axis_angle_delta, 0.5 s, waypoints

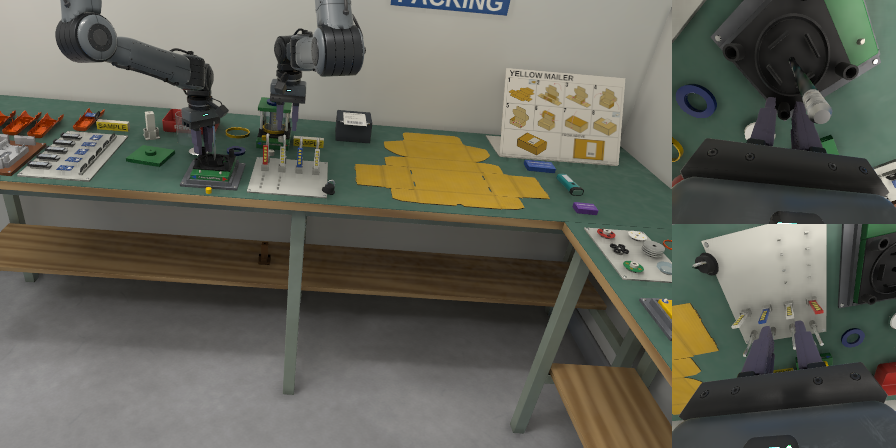R 201 -193 952, 0 0 -100, 0 100 0, 30. L 210 48 857, -3 -3 -100, -69 73 0, 24. Base. Camera -1240 -282 1501, 86 -5 -51, 0 -100 9

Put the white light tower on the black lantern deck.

left position: 3.4 3.5 4.1; rotation: -0.03 -0.12 -0.99 0.9; gripper: 4.2
